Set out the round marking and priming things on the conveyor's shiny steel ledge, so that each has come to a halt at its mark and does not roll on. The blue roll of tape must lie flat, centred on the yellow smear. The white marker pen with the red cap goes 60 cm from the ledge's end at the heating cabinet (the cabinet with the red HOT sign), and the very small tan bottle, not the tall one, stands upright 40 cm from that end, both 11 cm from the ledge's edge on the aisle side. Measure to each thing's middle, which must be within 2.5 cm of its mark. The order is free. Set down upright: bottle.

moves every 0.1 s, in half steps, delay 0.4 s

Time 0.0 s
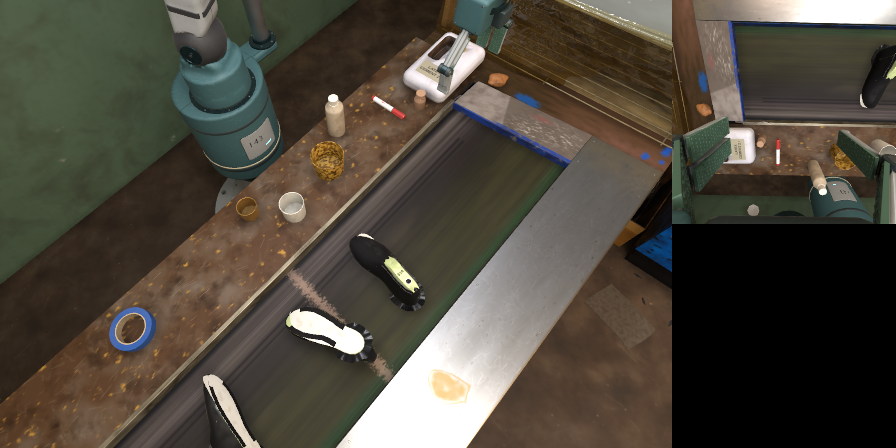C564 R564678434500600500432500427164e425535470

hold
R499514504501500502500
R500534508503500505500
R499558512506498510500
R491578518509498515494
R483586529509498513500
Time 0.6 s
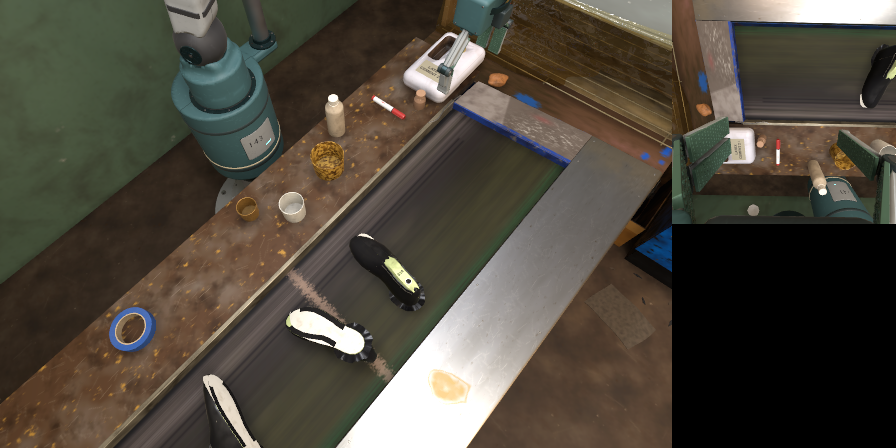C564 R564678434500600500432500427164e425535470

R468586537508498510473
R456580545506500508500
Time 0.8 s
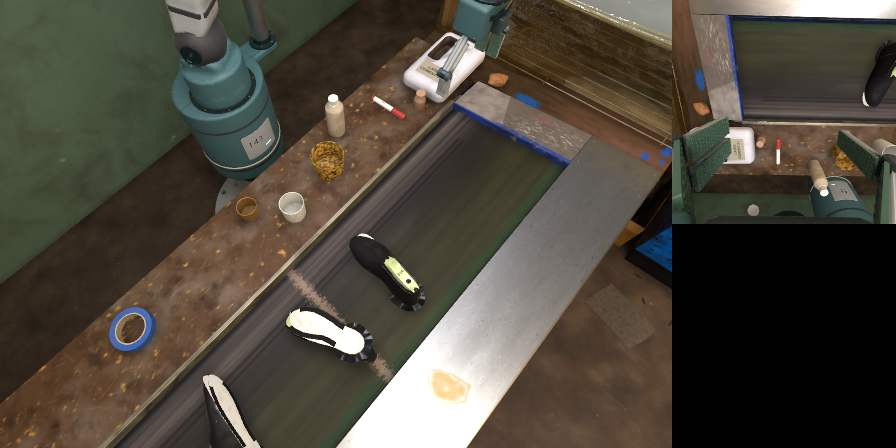C564 R564684435498600502432499427164e427536469

R449572549505500505460
R440564553505498503473
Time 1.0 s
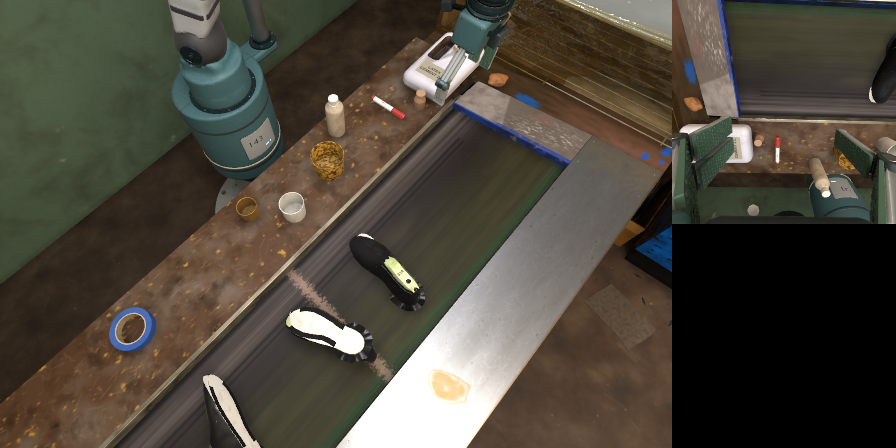C564 R563693438492600505433498426158e435537467

R439560555505500503460
R437556557507500506474
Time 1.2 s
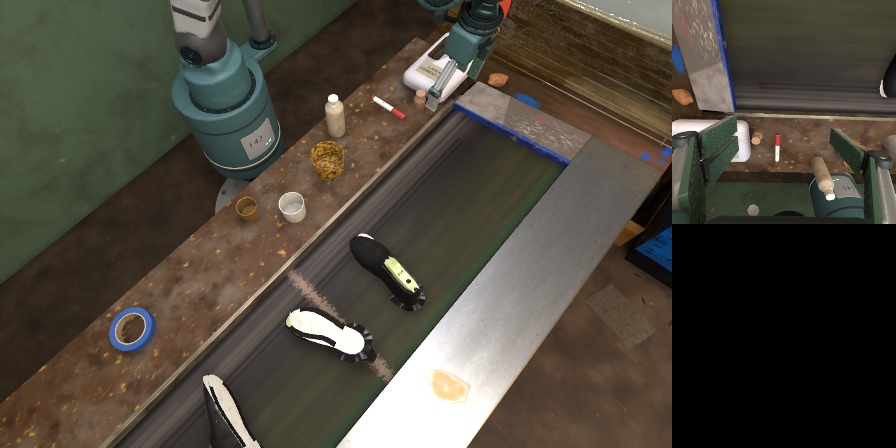C564 R560701441490599507433498426146e440539467

R436552560508500508479
R435550562510500509500
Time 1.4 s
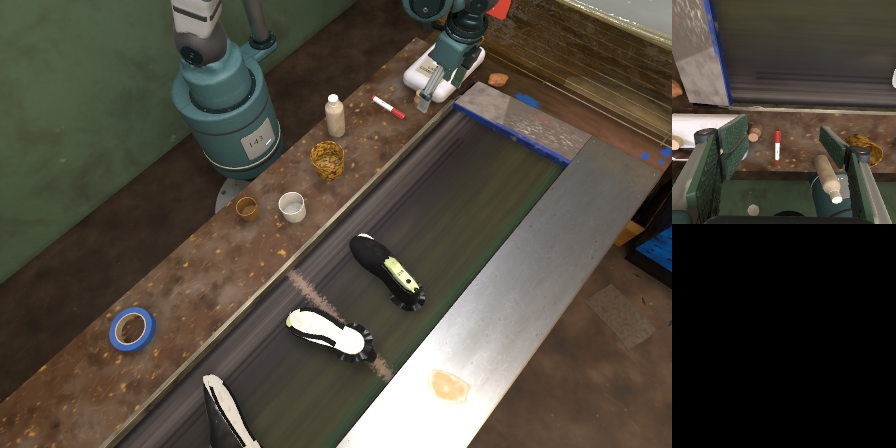C564 R552711448488599508433498425108e442540467

R435548562510500509500
R439546565
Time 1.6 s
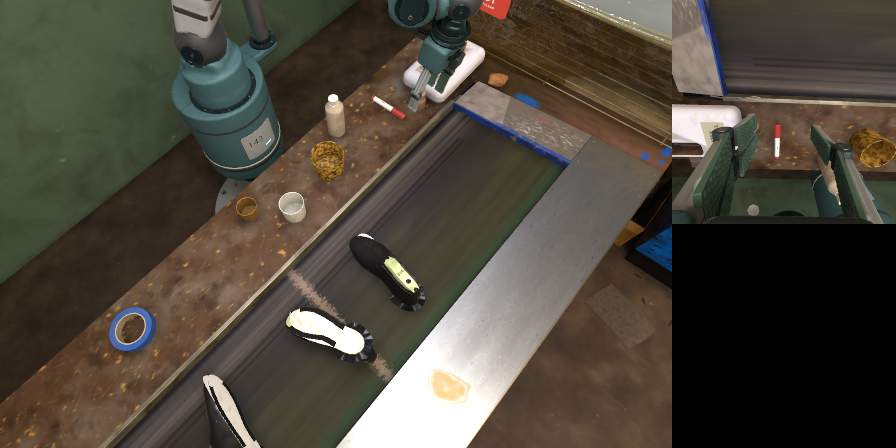C564 R545718454487599510433499425081e442540468

R446548567505502505500
R460550560502504500500
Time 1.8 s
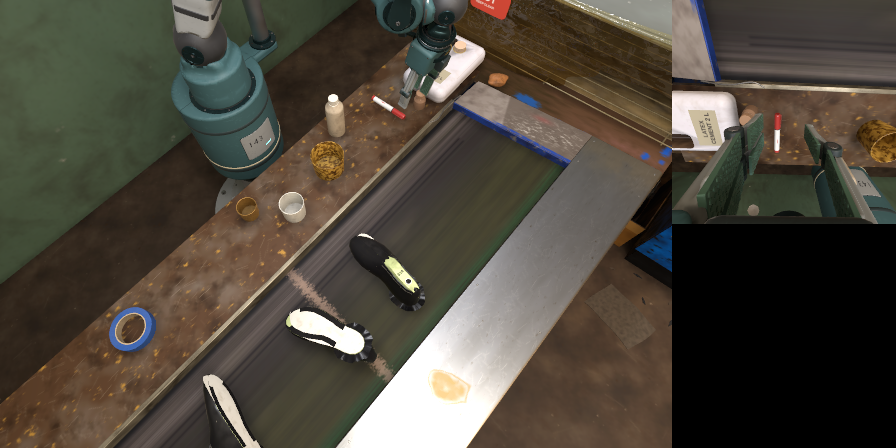C564 R538724461485598512433499425070e443540469

R477548544497504495500
R489540526492502490500
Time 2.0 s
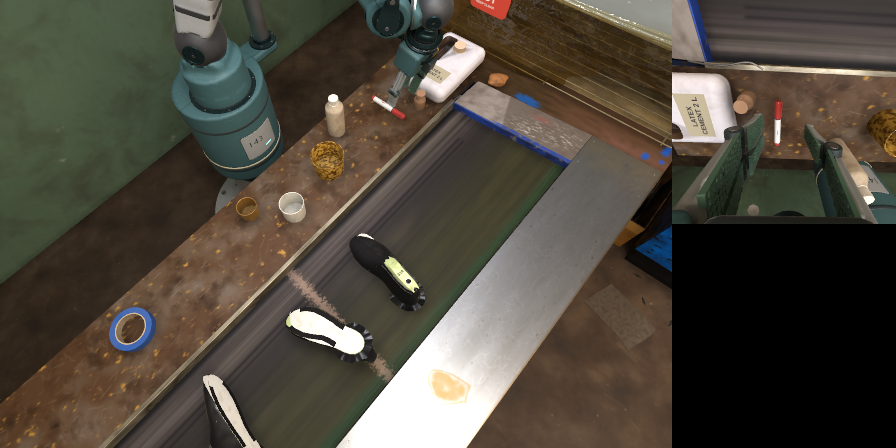C564 R531730468483598514434500425070e445540470

R500532510489500487500
R500518502492500490500
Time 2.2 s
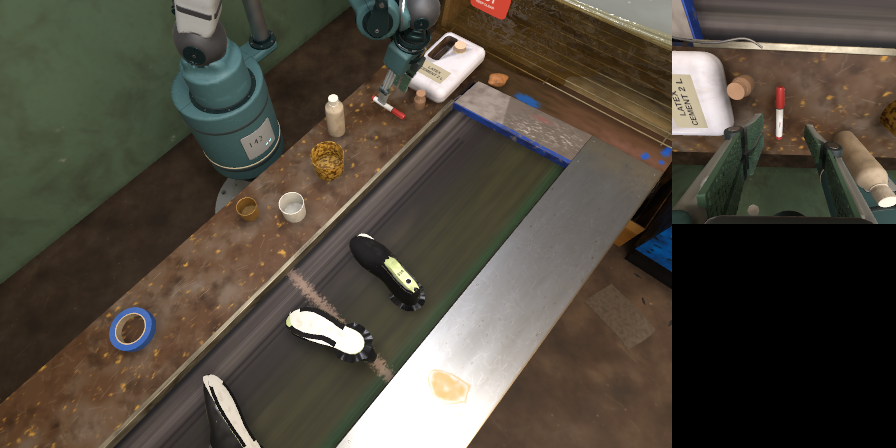C564 R525735476483597515433500426070e447541472

R500504500497500495500
hold
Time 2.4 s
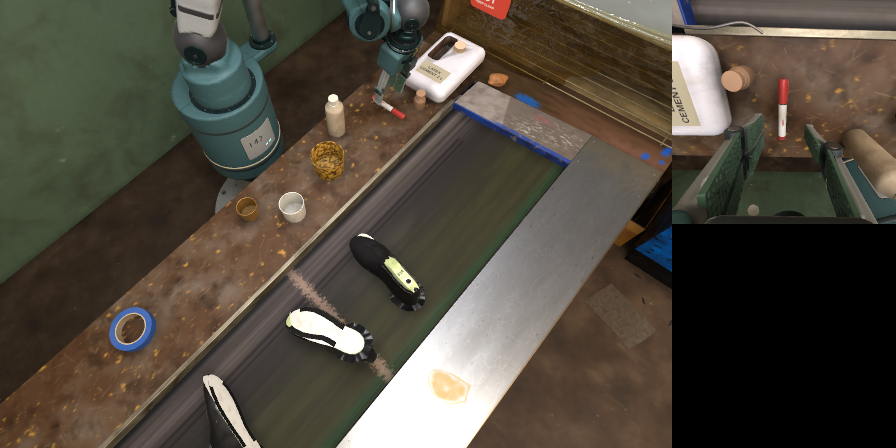C564 R523740479485598513432500427070e450542474

hold
R500504500
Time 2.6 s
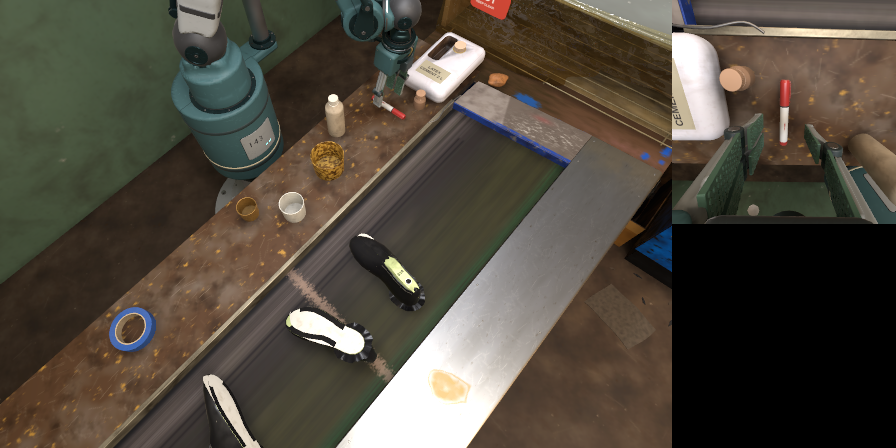C564 R523743481490599508432499427070e451543476

R500524498495500495500
R500542498490500489500
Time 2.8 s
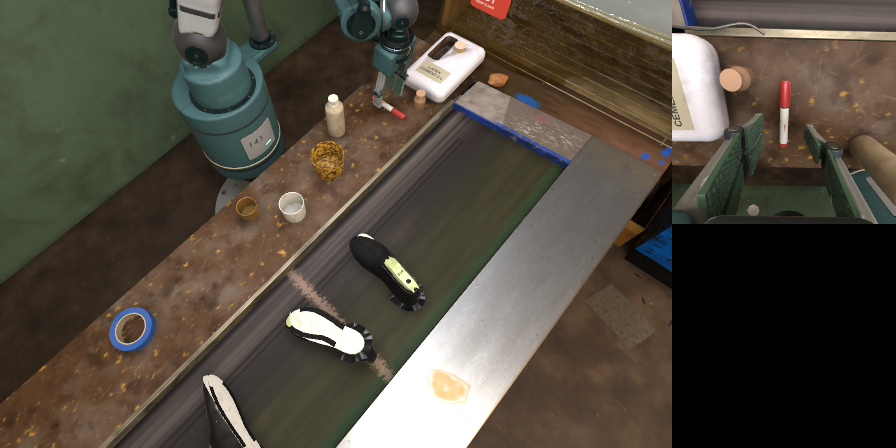C564 R523744481492599507432500427070e451542476

R500542500490500489500
R499532498492500492500
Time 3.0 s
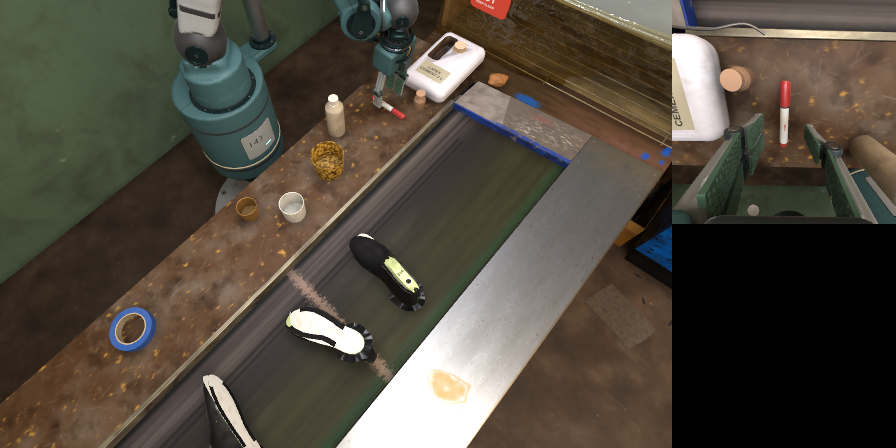C564 R523744481492599507432500427070e451542476

R500516498
R500504500
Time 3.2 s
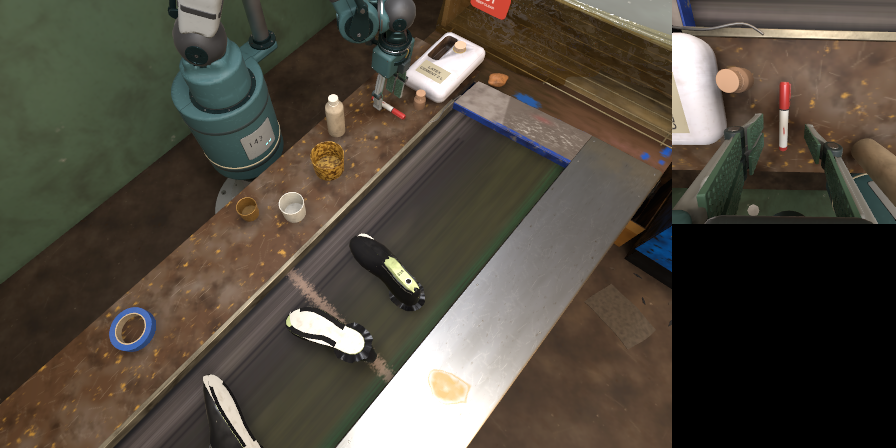C564 R523746481494600506432500427070e453543477

hold
hold
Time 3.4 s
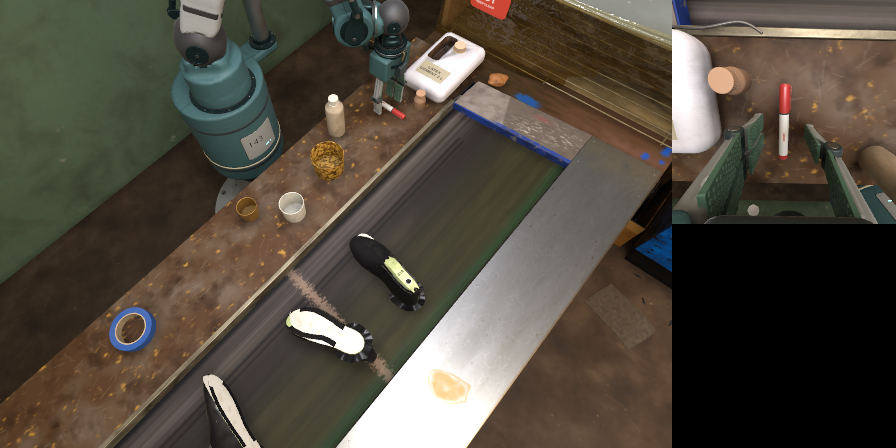C564 R523752480499600501432500427070e458545478

R500500500500500500460
R500500500500500500460
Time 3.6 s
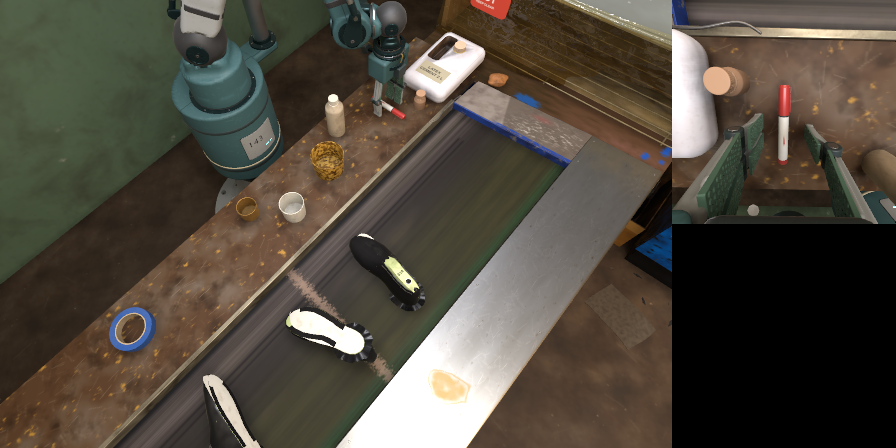C564 R523754480500600500432500427070e460546479

R500500500500500500460
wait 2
R500500500500500500460
R500500500500500500460
R500500500500500500470
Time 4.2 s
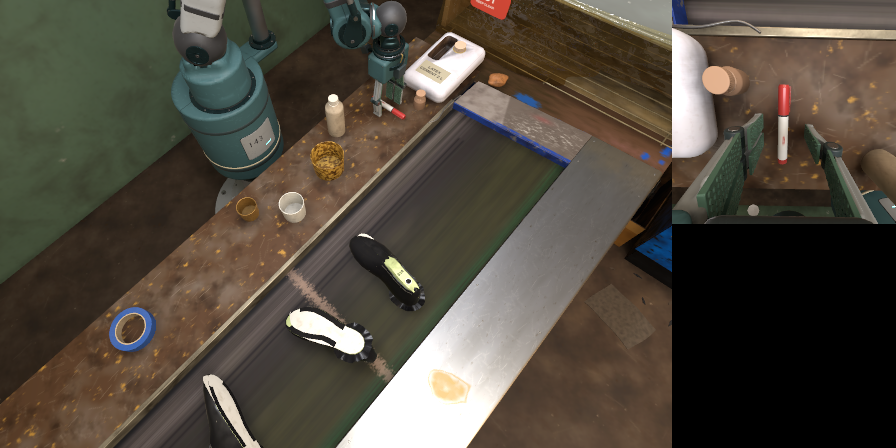C564 R523754480500600500432500427070e460546479

hold
hold
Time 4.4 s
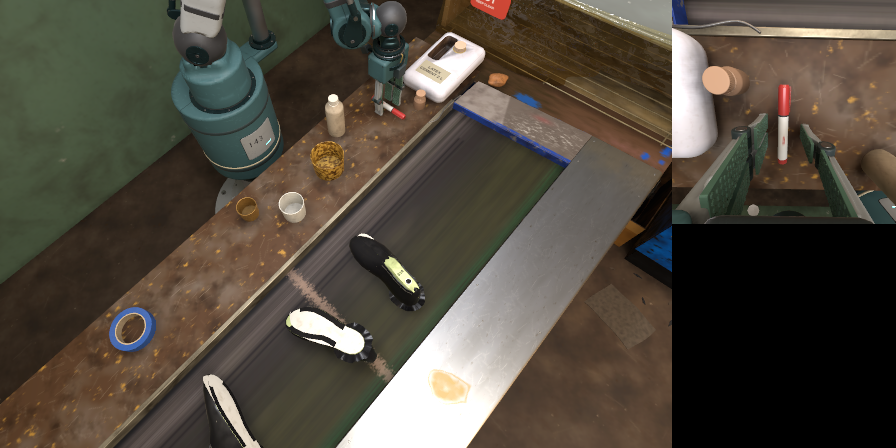C564 R523754480500600500432500427045e460546479

hold
hold
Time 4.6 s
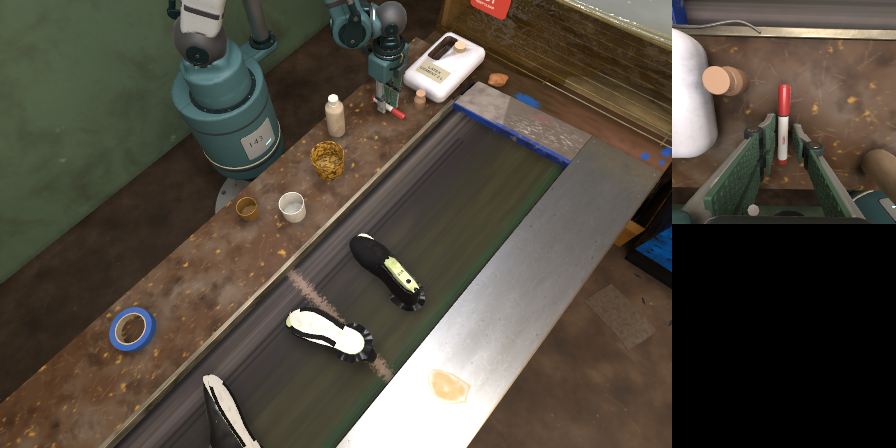C564 R523754480500600500432500427030e460546479

R500496500
R502482499
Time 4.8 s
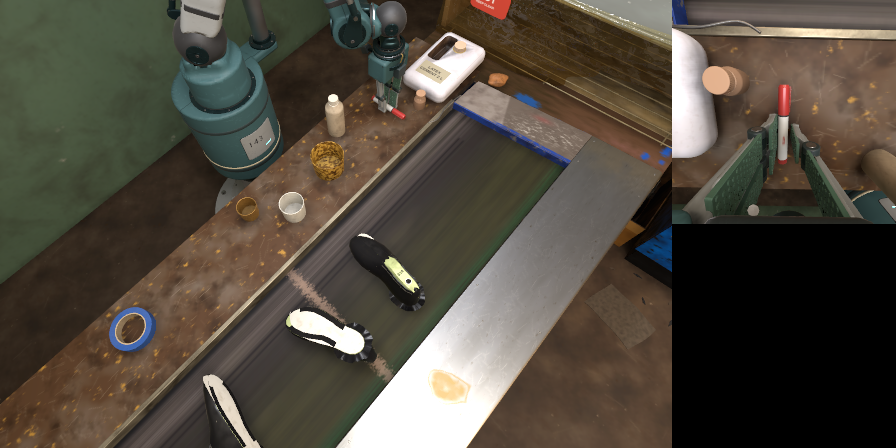C564 R523754480500600500432500427016e460546479

R506464493501500502500
R523450475502502507500
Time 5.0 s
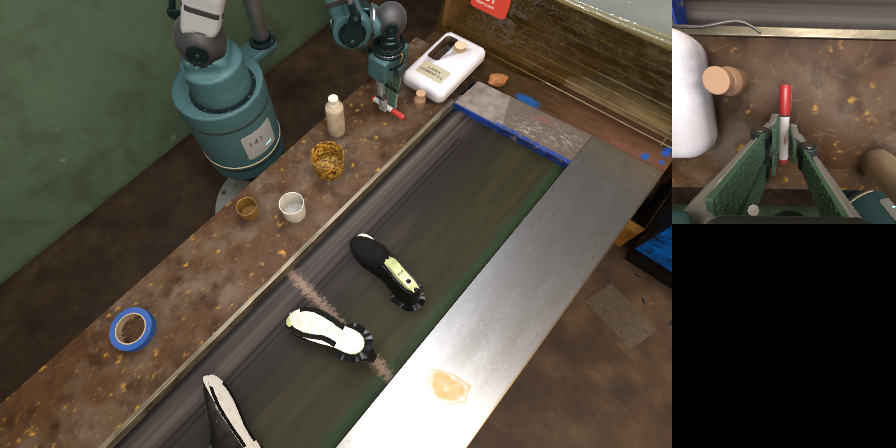C564 R523754480500600500432500427016e460546479

R540442454504504509500
R549444436504502507500
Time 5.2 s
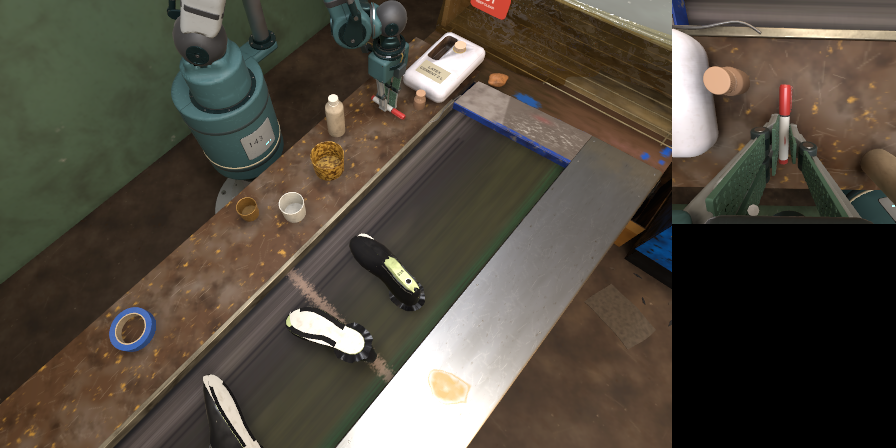C564 R523753480500600500432500427016e460546479

R550450424499502504500
R549460417496502499500
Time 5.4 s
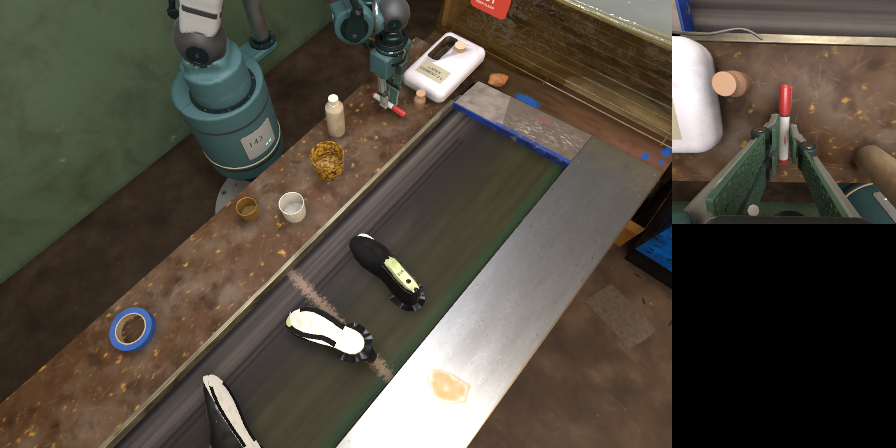C564 R524748479498600500432499427016e455544478

R549470411
R546480406495500495500
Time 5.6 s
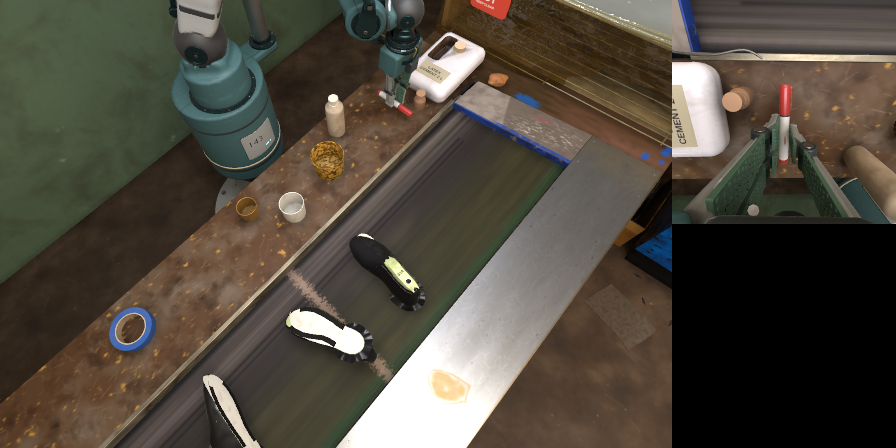C564 R529741473493600503431498428016e451542475

R546486404493500494500
R545490402494500492500
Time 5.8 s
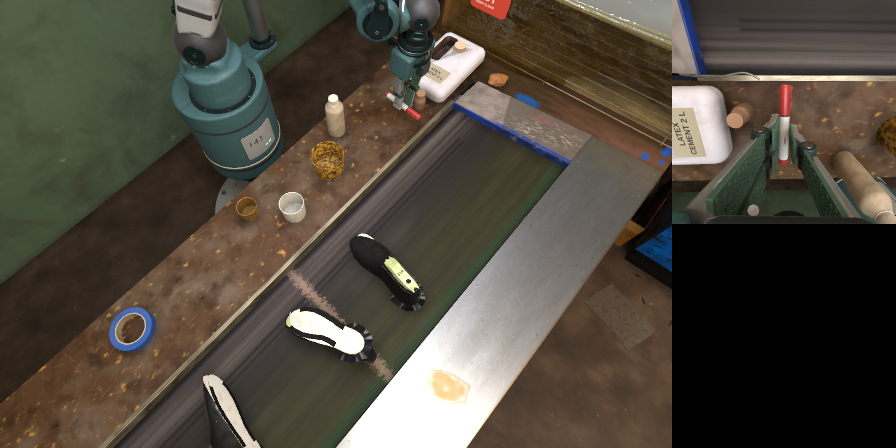C564 R534736464492600504430497428016e448542472

R543494399
R539498398493500494500
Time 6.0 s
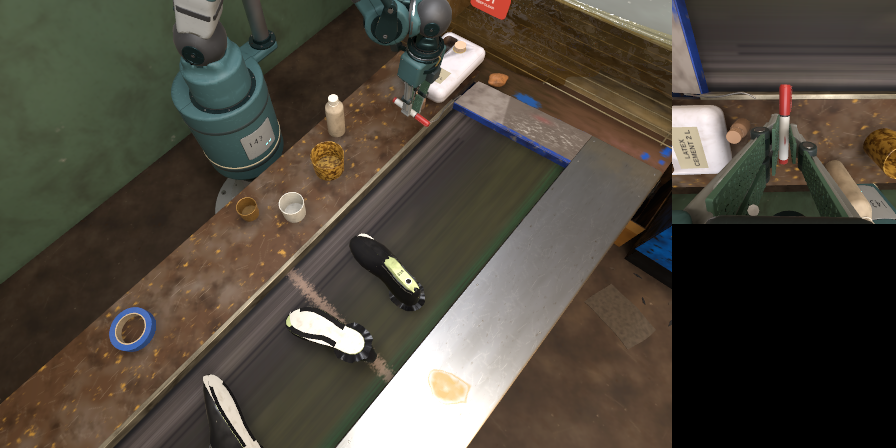C564 R538733457492600504430498428016e448541469

R539500398
R539500400495500497500
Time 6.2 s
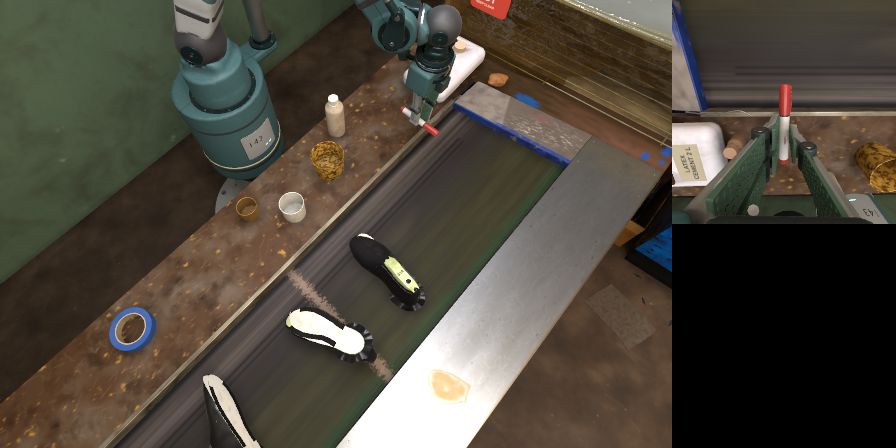C564 R545731444494600503430499428016e449542465

R539502398495500497500
R539504398495500497500
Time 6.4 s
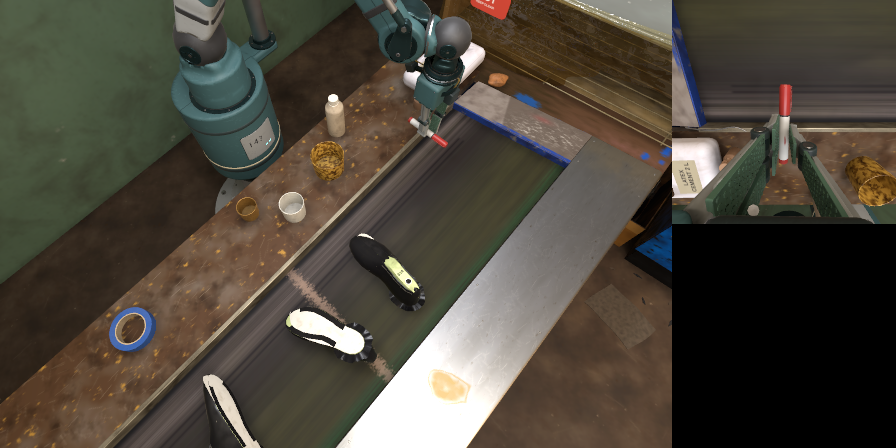C564 R549730433496600503430500428016e451543461

R539504398495500497500
R537504398495498497500
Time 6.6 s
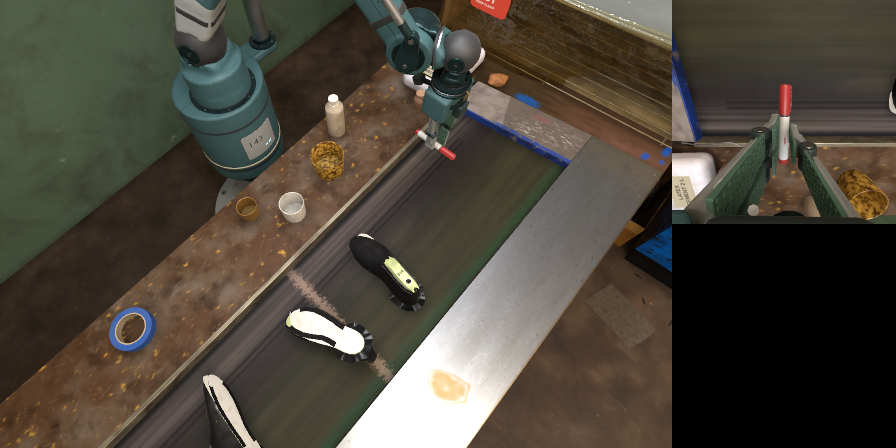C564 R553730421497600503430500428016e454545457

R537504398
R537504400
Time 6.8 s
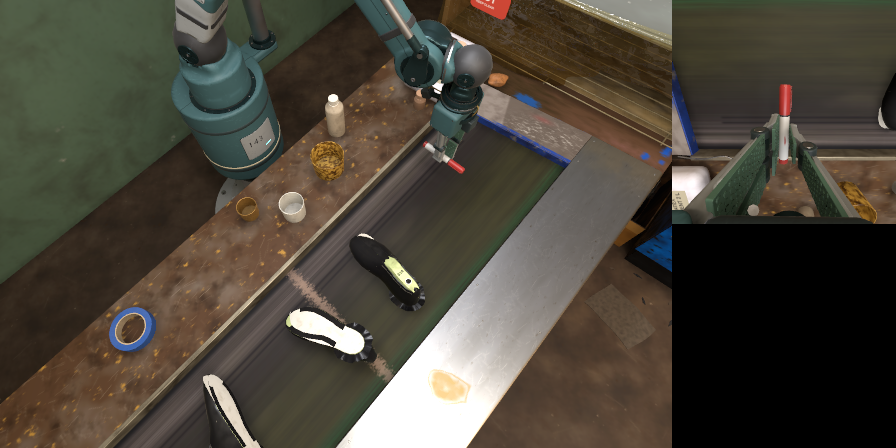C564 R558730410498600502430500428016e457547453

R539506400
R539506398
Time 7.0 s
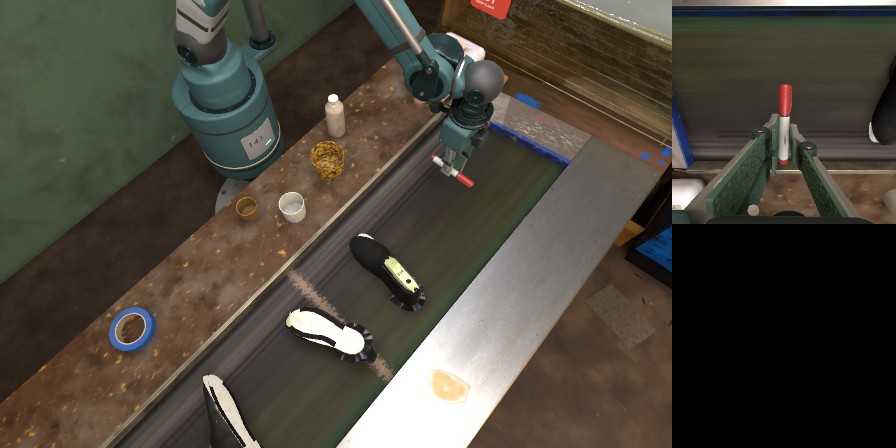C564 R562731399498600502430500428016e460550448

R537508398
R537508398
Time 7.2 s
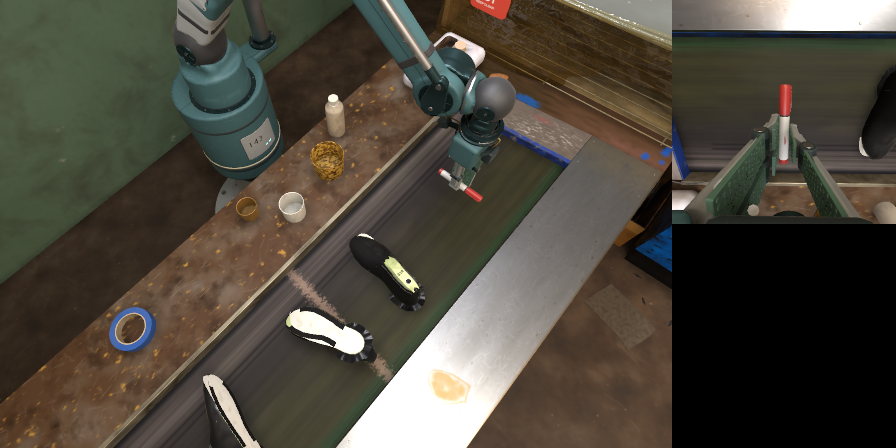C564 R565731391499600502431500428016e463553442

R537510398
R537510398497498497500
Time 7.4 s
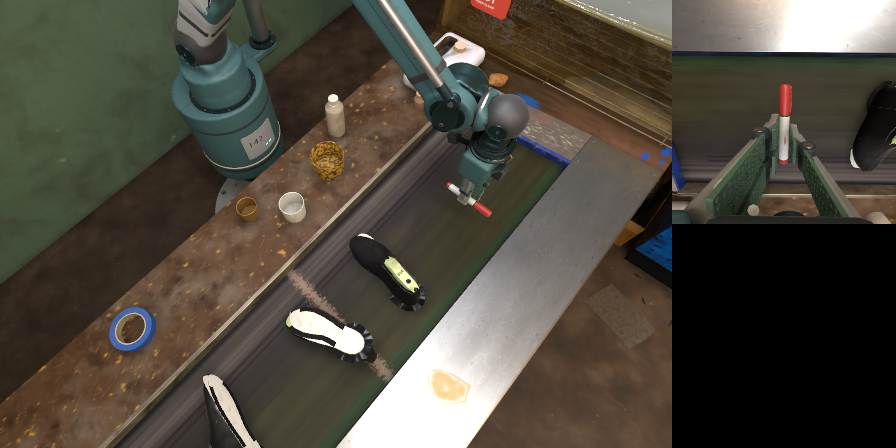C564 R569731380499600502431500428016e467556437

R537512398
R537516400
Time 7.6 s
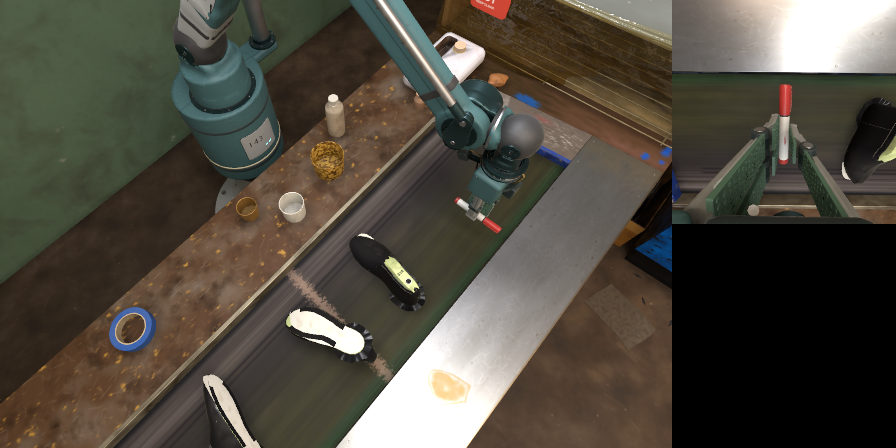C564 R575732366498600502431500428016e471560432

R537520400
R535528406
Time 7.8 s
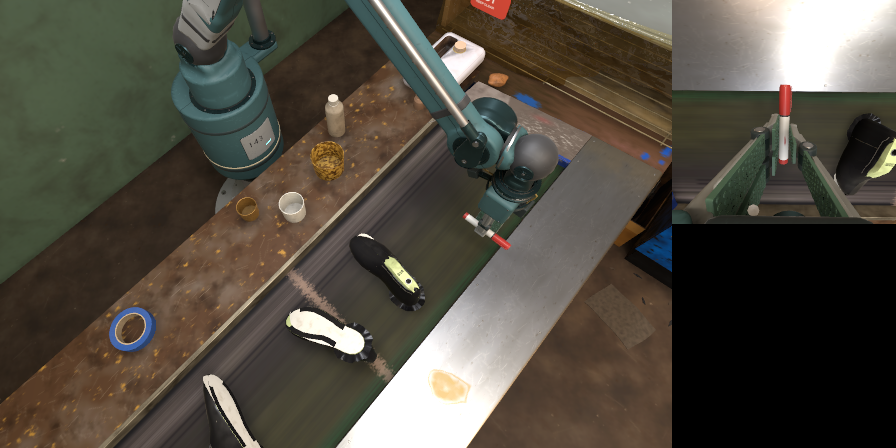C564 R579733355498600502431500428016e474565426

R532536411
R526542428
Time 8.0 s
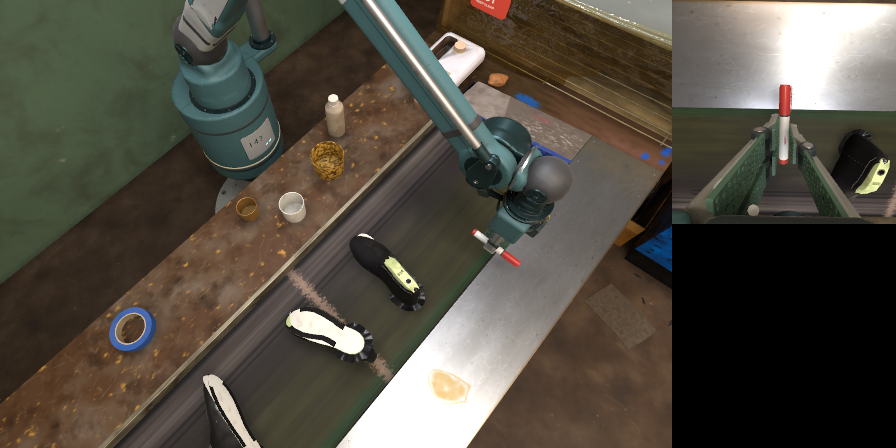C564 R582734346499600502432501427016e477570420

R518546451
R509540473
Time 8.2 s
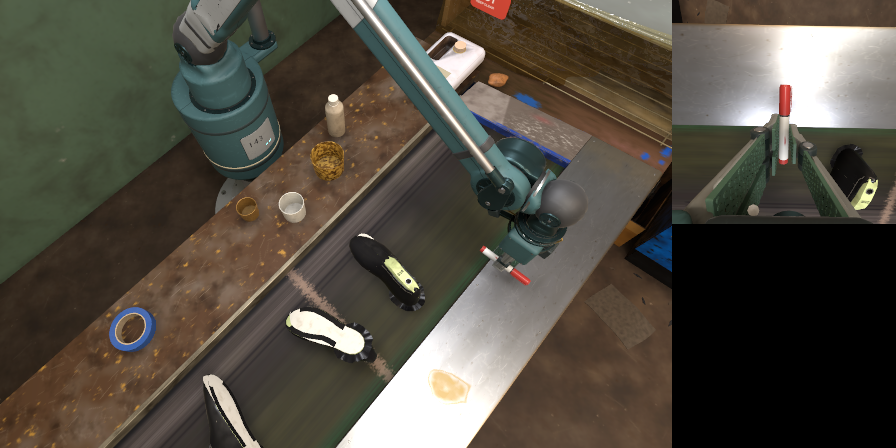C564 R587737333498600502432501427016e481576414

R502530490
R500514498
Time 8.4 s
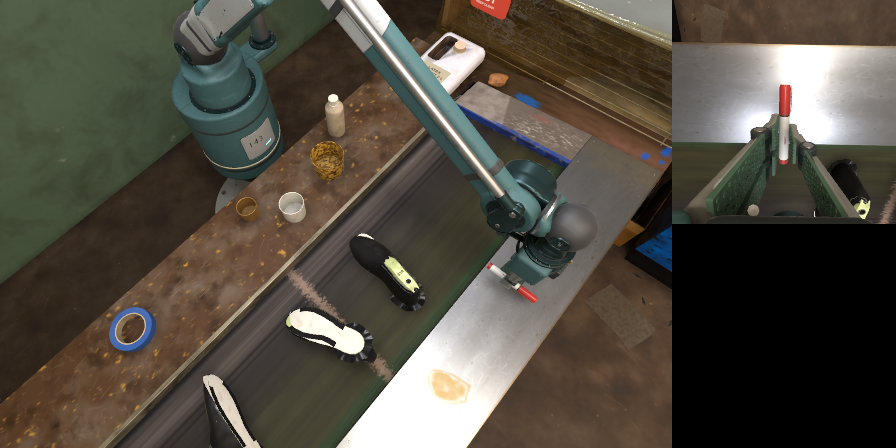C564 R590741324499600502432501427016e484583408

hold
hold
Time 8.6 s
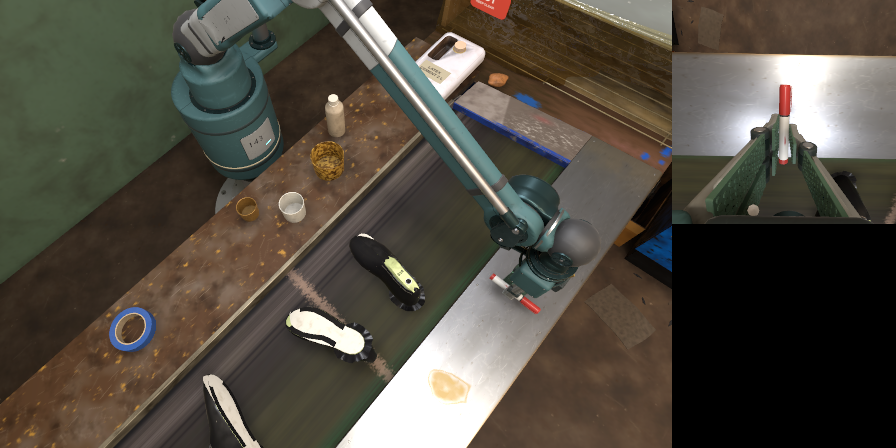C564 R592746319499600501431500427016e487588404

hold
R500512500
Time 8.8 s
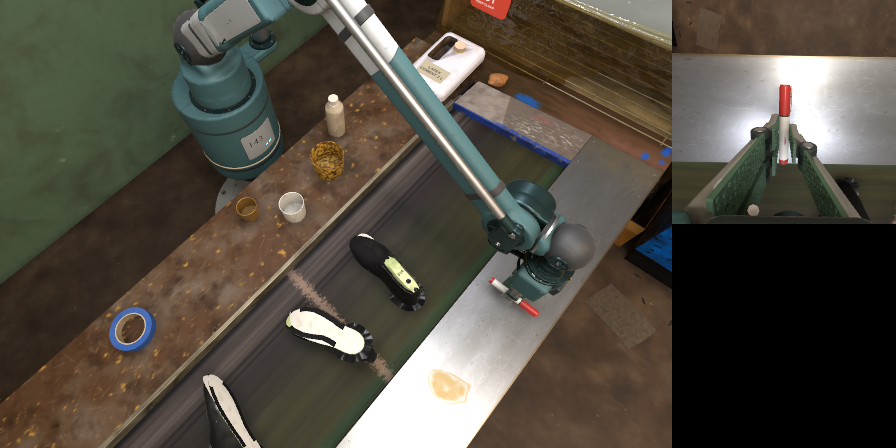C564 R592749319500600500431500427015e488590403

R500524500
R500524500
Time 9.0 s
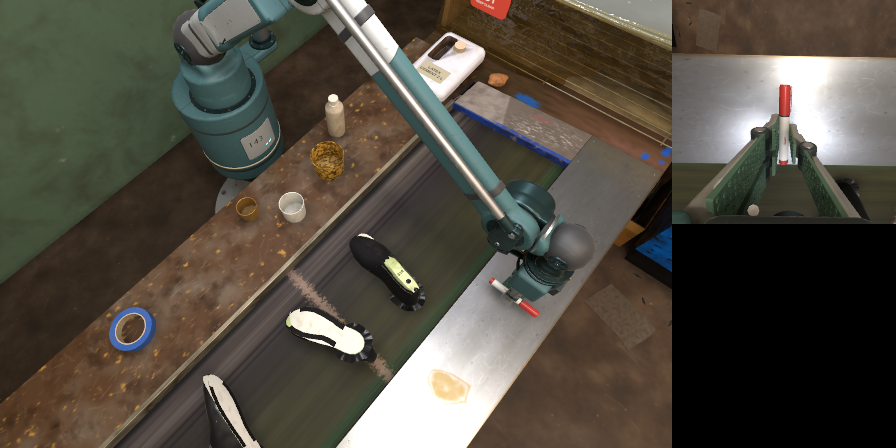C564 R592749319500600500431500427015e488590403

R500518500500500500535
R500510500
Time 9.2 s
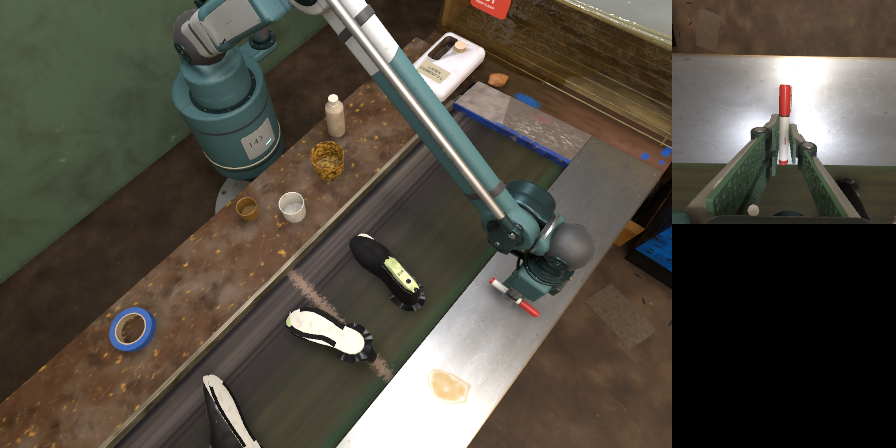C564 R592749319500600500431500427015e488590403

hold
hold
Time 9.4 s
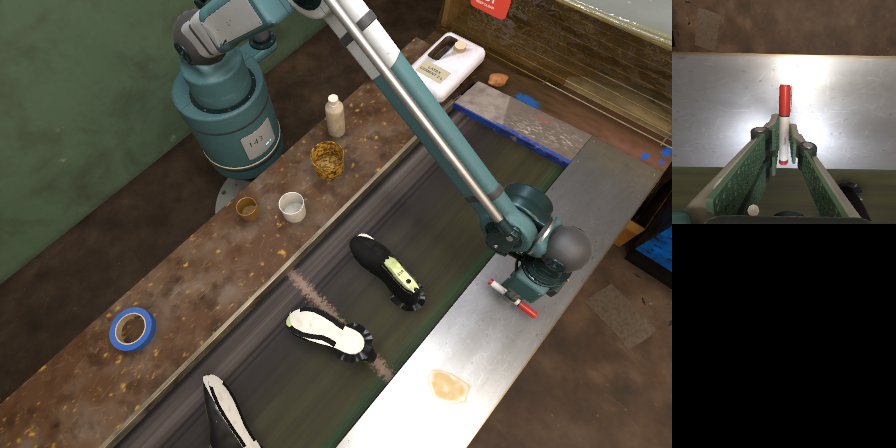C564 R592752319500600500431500427015e489592402

hold
hold
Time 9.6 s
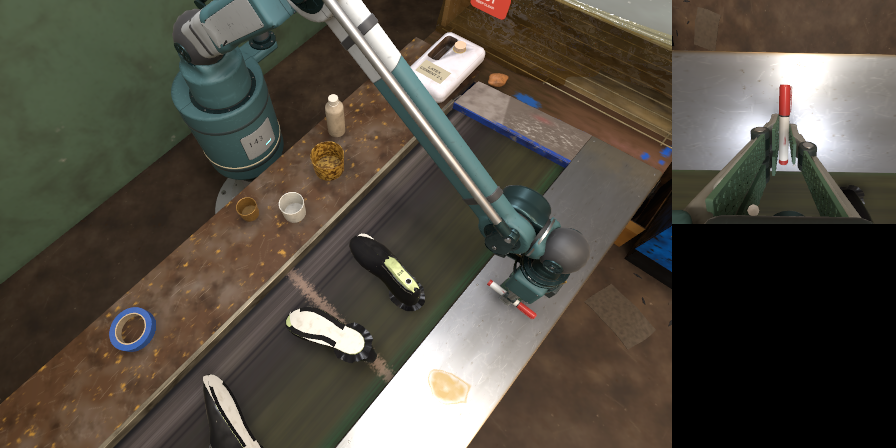C564 R592754319500600500431500427015e490593402

hold
hold
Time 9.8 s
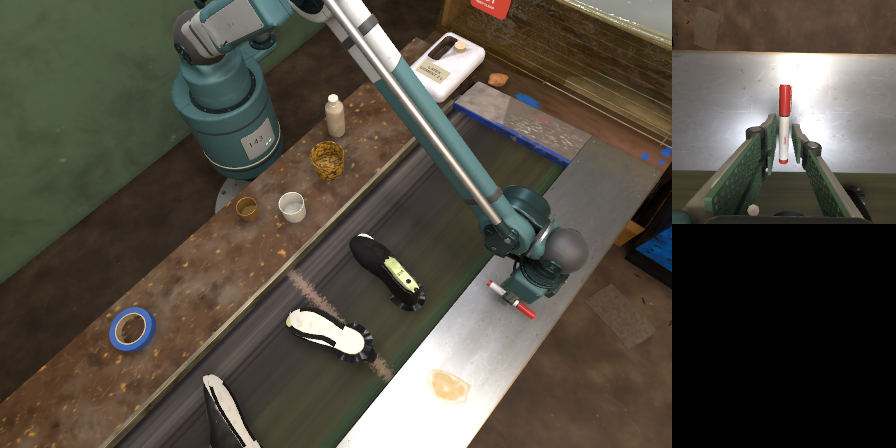C564 R592754319500600500432500427036e490593402

R498478500
R492452500
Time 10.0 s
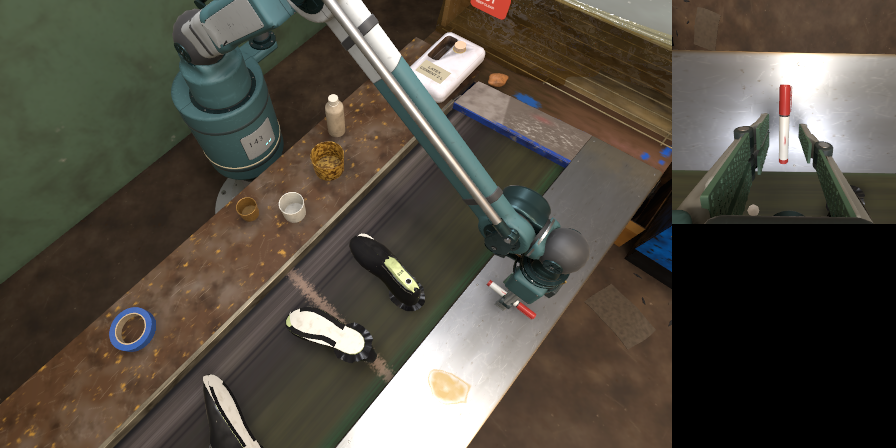C564 R592754319500600500432500427051e490593402

R467436498
R442432494
R419434495
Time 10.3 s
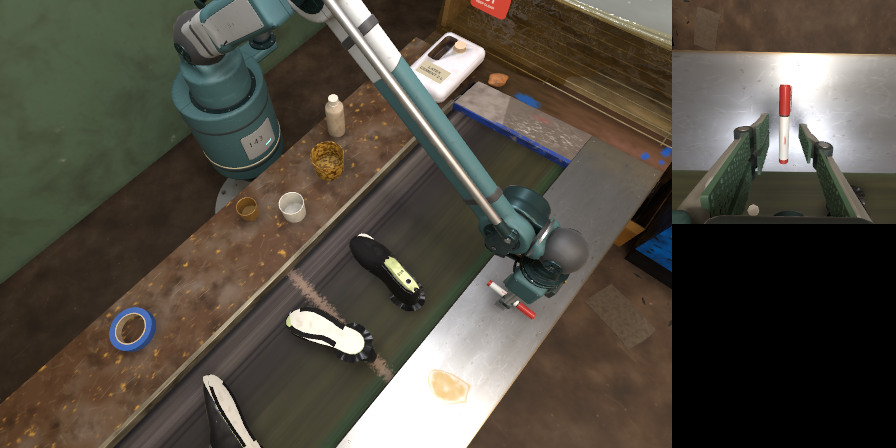C564 R592754319500600500432500427051e490593402

R409444494
R401452492
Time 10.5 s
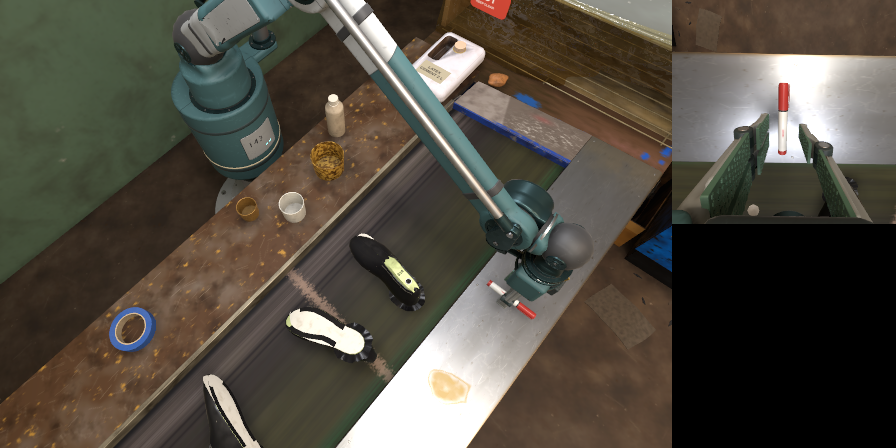C564 R591747319500600500431500427051e488590403

R399458492
R397464491501502502500
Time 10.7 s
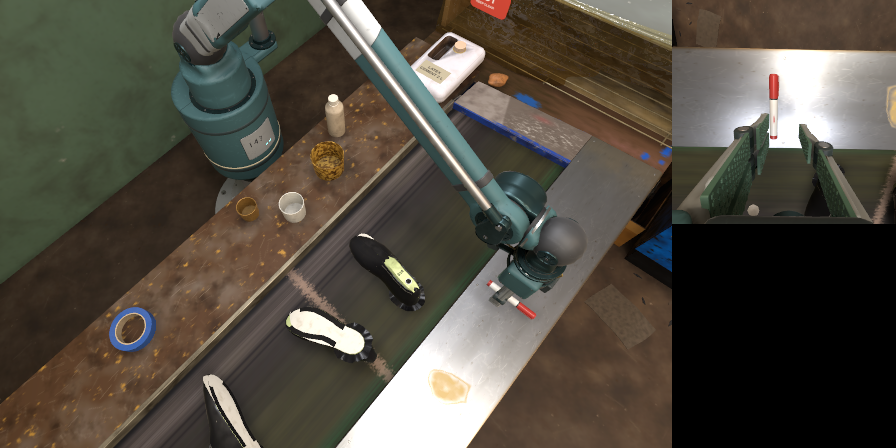C564 R583739318500600500432500427051e482583405

R395466493
R395470493
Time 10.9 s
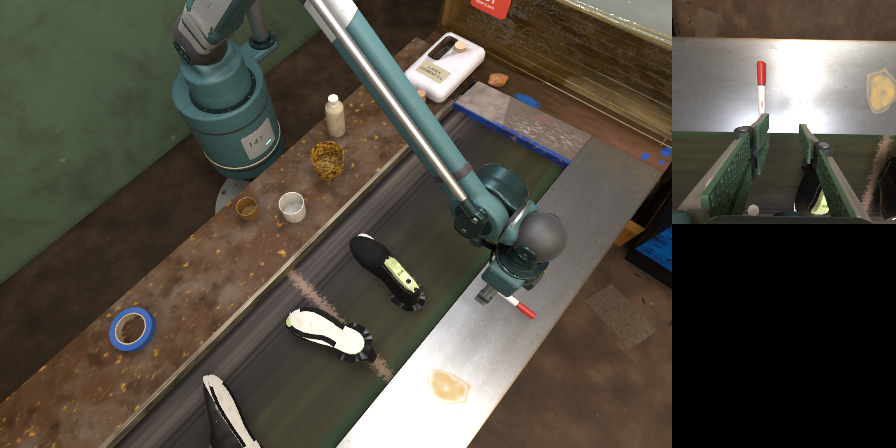C564 R572733317501600500432500427051e475576407

R393476490501500502504
R393482490
